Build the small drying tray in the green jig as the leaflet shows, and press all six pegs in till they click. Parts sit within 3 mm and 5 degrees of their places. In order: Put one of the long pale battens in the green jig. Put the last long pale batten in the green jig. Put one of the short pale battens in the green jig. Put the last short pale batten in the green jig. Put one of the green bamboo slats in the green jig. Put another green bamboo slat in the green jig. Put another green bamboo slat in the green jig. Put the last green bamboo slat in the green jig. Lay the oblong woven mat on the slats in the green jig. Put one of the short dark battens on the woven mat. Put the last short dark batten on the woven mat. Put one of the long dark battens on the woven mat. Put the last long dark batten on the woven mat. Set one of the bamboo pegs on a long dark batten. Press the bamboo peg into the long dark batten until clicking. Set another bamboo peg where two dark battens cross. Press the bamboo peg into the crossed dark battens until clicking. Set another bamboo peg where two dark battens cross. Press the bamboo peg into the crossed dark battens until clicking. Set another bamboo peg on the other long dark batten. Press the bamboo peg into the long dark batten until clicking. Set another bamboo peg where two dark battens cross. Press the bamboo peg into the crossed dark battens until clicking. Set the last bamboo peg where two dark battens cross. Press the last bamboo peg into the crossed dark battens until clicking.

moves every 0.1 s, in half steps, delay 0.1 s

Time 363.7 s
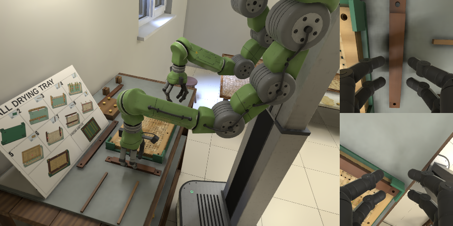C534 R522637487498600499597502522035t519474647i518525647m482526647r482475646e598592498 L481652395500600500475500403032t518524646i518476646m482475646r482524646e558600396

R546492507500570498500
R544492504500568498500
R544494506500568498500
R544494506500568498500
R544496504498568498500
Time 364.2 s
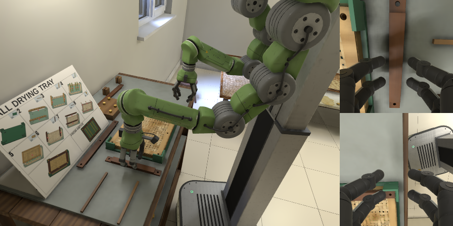C534 R534635489499600500592501461035t519474647i518525647m482526647r482475647e608592499 L481652395500600500475500403032t518524646i518476646m482475646r482524646e558600396

R542496504498566500500
R542496506500566500500
R542496506500566498500
R540496506500566498500
R538496506500564498500
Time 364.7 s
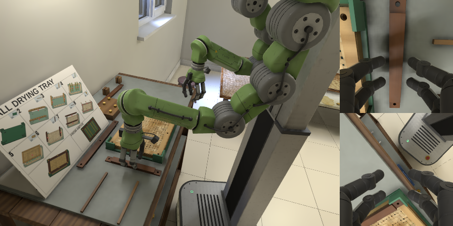C534 R544634491499600500554500416035t519474647i518525647m482526647r482475647e618592500 L481652395500600500475500403032t518524646i518476646m482475646r482524646e558600396

R535496508500560500500
R535496508500556500500
R537496508500550500500
R533498507500536498500
R526500505500520498500
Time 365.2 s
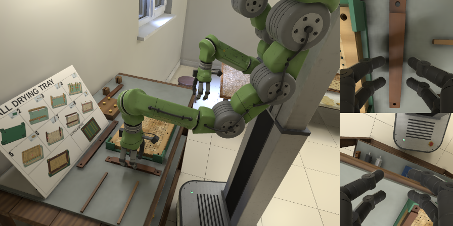C534 R553633493500600500511500401035t519474647i518525647m482526647r482475647e627590500 L481652395500600500475500403032t518524646i518476646m482475646r482524646e558600396

R514500501500508500500
Re508492501
hold
hold
R502500500 L502504500500502500500
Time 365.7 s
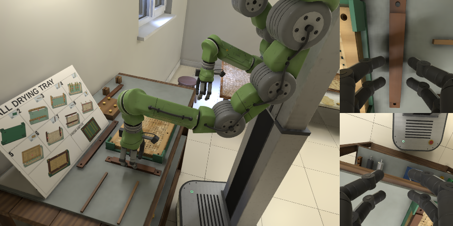C534 R554633493500600500507500400035t519474647i518525647m482526647r482475646e629588500 L481652395500600500475500403032t518524646i518476646m482475646r482524646e558599396

L502508502
L502520502
L500528500t500499500i500502500m500502500r500498500
L502524500t500493500i500508500m500507500r500495500
L500514500t500491500i500509500m500509500
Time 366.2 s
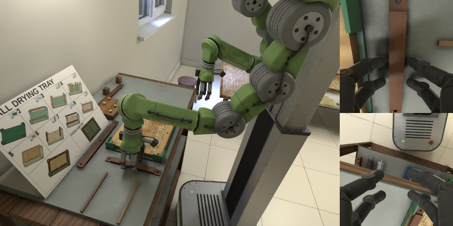C534 R554633493500600500507500400035t519474647i518525647m482526647r482475647e629588500 L481657395500600500474500403029t518522646i518478646m482477646r482523646e558600396

Lt500496500i500504500m500504500r500495500
L502502500t500501500i500499500m500504500r500496500
Lt500502500i500499500m500499500r500495500
Lt500494498i500508497m500508497r500492497
Lt500480492i500527488m500526488r500474488
